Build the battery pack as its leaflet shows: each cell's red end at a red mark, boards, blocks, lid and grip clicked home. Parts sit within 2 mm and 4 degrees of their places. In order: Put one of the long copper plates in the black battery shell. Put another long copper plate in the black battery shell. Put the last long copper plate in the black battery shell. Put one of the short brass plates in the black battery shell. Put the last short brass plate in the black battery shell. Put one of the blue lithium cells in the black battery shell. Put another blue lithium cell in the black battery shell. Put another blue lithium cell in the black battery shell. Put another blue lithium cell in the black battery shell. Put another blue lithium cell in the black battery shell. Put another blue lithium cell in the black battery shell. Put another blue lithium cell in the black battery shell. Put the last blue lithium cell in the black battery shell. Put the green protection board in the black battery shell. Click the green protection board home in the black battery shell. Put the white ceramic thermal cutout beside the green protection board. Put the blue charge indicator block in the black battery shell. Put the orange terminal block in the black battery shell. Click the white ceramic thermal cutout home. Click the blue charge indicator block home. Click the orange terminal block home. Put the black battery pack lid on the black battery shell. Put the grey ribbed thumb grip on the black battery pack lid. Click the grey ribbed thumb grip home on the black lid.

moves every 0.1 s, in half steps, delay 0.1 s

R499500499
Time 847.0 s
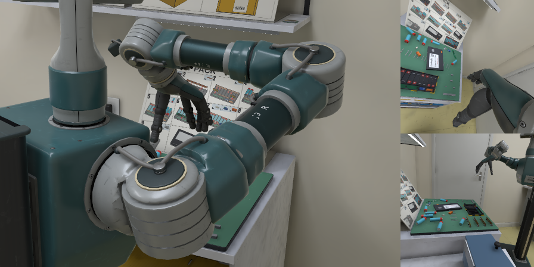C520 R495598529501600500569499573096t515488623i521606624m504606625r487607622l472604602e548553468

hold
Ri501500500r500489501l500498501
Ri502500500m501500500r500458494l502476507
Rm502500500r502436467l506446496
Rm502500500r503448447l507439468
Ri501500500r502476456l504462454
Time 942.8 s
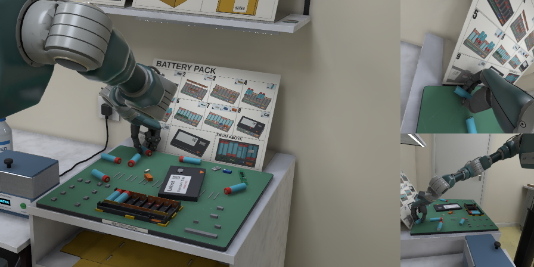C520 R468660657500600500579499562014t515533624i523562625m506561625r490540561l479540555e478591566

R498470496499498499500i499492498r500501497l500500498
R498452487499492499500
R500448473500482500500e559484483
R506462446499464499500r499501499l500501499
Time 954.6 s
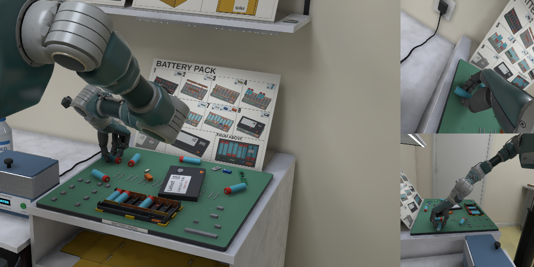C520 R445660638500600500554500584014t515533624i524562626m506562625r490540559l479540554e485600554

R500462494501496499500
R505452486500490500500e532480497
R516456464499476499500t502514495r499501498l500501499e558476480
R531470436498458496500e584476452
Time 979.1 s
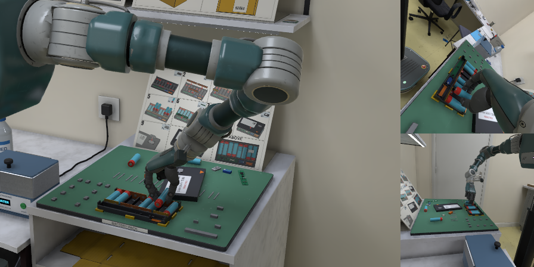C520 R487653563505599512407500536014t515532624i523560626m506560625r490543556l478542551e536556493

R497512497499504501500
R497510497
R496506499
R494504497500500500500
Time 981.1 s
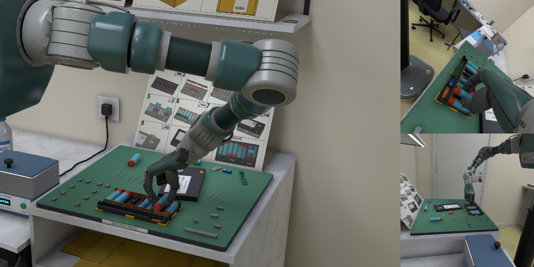C520 R486656562500600502407499538016t514531624i524562626m507563626r490543556l478542551e535558497

Rt501490501i500511500m500507500r500497503
Rt501488501i500511500m500506500r500498506l501498505
R497502497t501488501i500510500m500504500r500499504l501499504
Rt501488501i500509501m500503500r500500503l501499506
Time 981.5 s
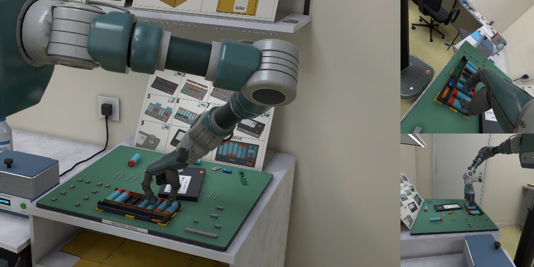C520 R486656562500600502407499538027t515526624i523568625m507569626r490540560l478540554e535558497

Rt501494500r500500502
Rt500503500i501499500r500500502l500499504
R497500497t500506500i501495500r500500502l500500502
R497496497r500500502l500500501
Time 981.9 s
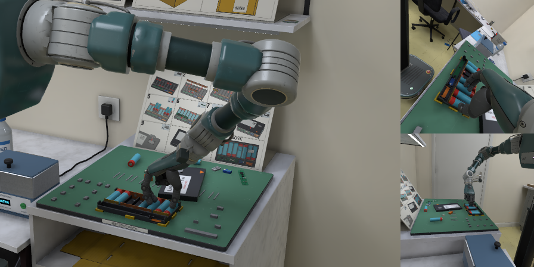C520 R486656562500600502407499538037t516520625i524574625m506570625r490540563l479539559e535558497

R496490499i500496500m499502501r500500502
R496484499i499496500m499500500r500500502
R499482499i500499500m500499500
R497480500m501498500
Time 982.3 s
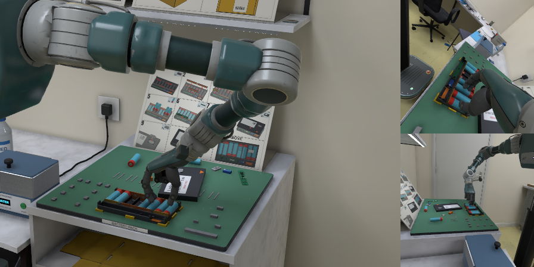C520 R486654562500600502407499538032t516524625i524569626m506571625r490540565l479539559e535558496

R493480510
R489480525500498500500m500499500e502492518
R480488549499496499500e501496552
R472496577499496499500
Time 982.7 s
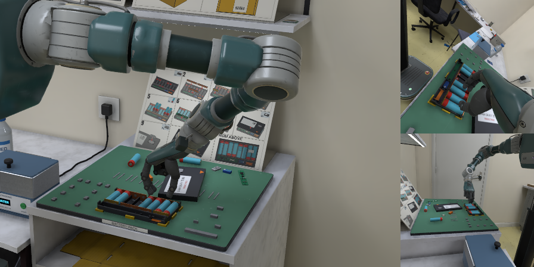C520 R485650566500600502407499537031t516524625i524569626m506569625r490540566l479539559e536556497

R466500598500494500500
R462498608500492500500
R459498611500492500500
R458498613500494500500e462518608
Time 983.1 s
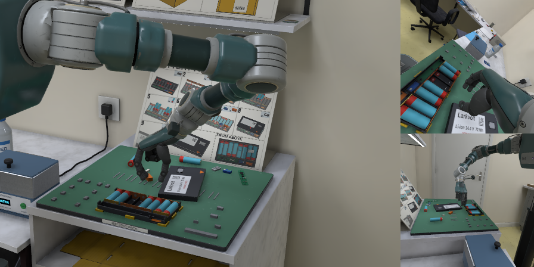C520 R478650588500600501405500532031t516524625i524569626m506569625r490540566l479539559e533559518

R458498613501494499500e455516604
R458496613501494499500e447518598
R460500607500494500500e440524591
R463498604500494500500e432524587
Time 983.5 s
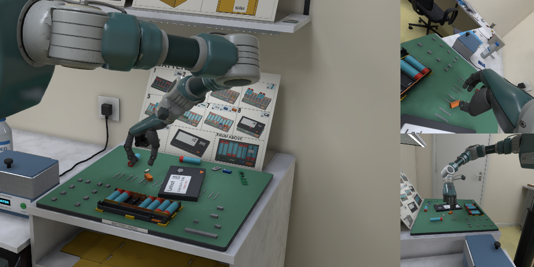C520 R469650613500600500404500527031t516524625i524569626m506569625r490540566l479539559e523563541

R467498591501494499500
R472500577501494499500
R477506555
R485510538
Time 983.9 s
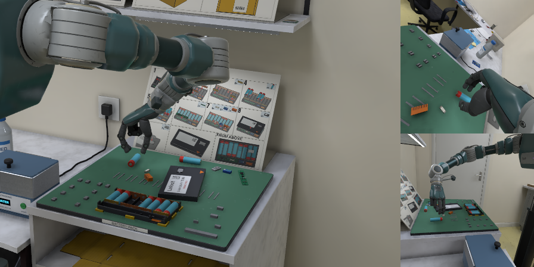C520 R463650632500600500403500523031t516524625i524569626m506569625r490540566l479539559e508568557

R493514520
R493516507501498499500
R496510502
R497506500
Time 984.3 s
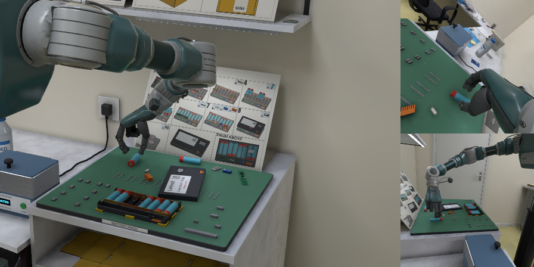C520 R462653636500600500402500522031t516524625i524569626m506569625r490540566l479539559e502572562

hold
hold
hold
R501510499t500502500i500499500m500499500
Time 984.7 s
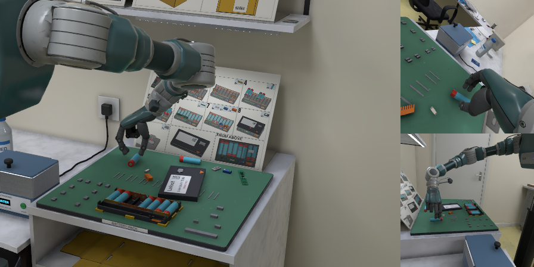C520 R462654637501600500402501522031t516524625i524569626m506569625r490540566l479539559e501572562

R503522497500502503500t500506499i499497499m500497499r500500499l500500499
R501526496t499503500i500497500m500498500r499500500l501500500
R499522499t500504499m500498499
R496516499t500508498i500496499m500496499r500500498l500500499
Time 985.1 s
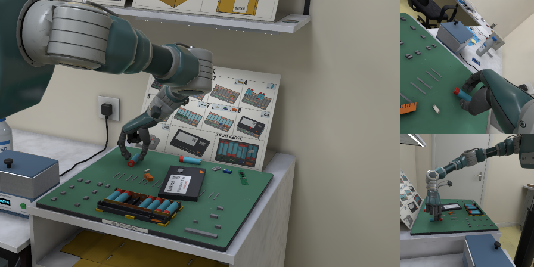C520 R463658636499600500403499523025t515527624i524567625m506567625r490540565l479539559e500575562

R496510499t500499500i500499500m500499500r500500501l500500501
Ri500501500
Rt500496501l500500501
Ri500501500
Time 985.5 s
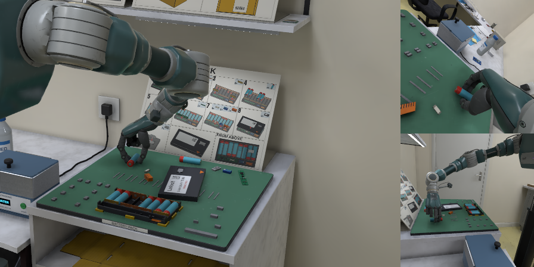C520 R462660636499600500403499523023t515528624i524566625m506566625r490540566l479539560e498577562

hold
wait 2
Rt500504500i500496500m500496500
hold
Rt500504500i500496500m500496500
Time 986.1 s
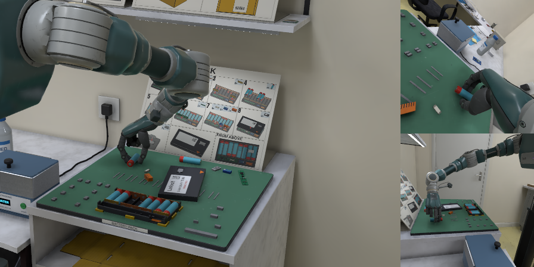C520 R462660636499600500403499523020t515529624i524565625m506564625r490540566l478539560e498577562

Rt500504500i500495500m500496500
Rt500499500m500500501
Rt500501500i499500500m500499500
Rt500507498i499499499m500498498r500500499l501500499
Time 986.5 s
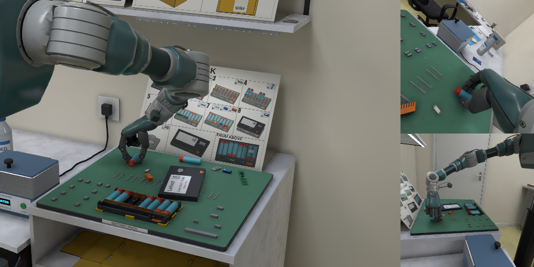C520 R462660636499600500403499523017t515530625i524561626m506562626r490540566l478539560e498577562

Rt501513496i499497498m500495497r500500497l501500497
Rt501515495i499494498m500494497
Rt501513496r500500497
Ri499493498m499493498r500500497l501500497
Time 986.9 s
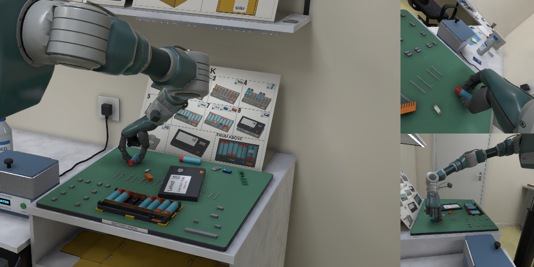C520 R462660636499600500403499523014t516533624i523562625m507562625r490540564l479539557e498577562

hold
Rr500500497
Rr500501497l500500498
hold
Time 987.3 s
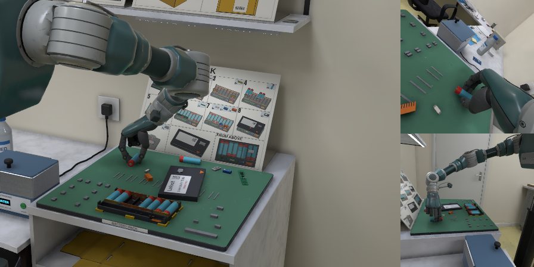C520 R462660636499600500403499523014t515533624i523561625m506561625r490540560l479539555e498577562

R499492499r500501497l500501498
R499478499e507482501
R500464492e521470497
R499452483501500499500r500501499l500501499
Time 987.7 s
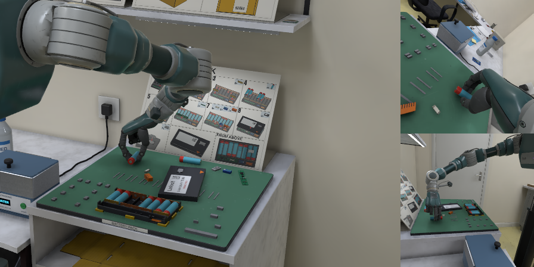C520 R462658636499600500403499523014t515533624i523561625m506561625r490541557l479540552e499575562

R499454462501502499500
R502466432504504498500
R502482405506506500500t500512496r499501499l500501499
R502494387506506500500e571468421
